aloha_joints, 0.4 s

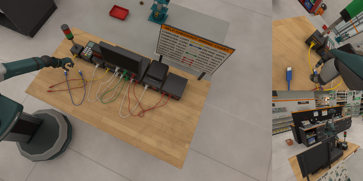R joints -68 36 86 26 -15, 299 598 929, 12 -13 -99, 18 98 -10, 15, tips 16 26 124, 15 68 126, 7 43 74. Torso joints 570. Base. Camera 1019 255 2088, -15 31 -94, 91 42 0
[-1.182, 0.633, 1.497, 0.455, -0.259, 0.16, 0.016, 0.026, 0.124, 0.015, 0.068, 0.126, 0.007, 0.043, 0.074, 0.570, 0.000, 0.000, 0.000]

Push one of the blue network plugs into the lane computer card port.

[-1.118, 0.662, 1.514, 0.352, -0.006, 0.15, 0.015, 0.026, 0.124, 0.014, 0.068, 0.126, 0.007, 0.043, 0.074, 0.570, 0.000, 0.000, 0.000]
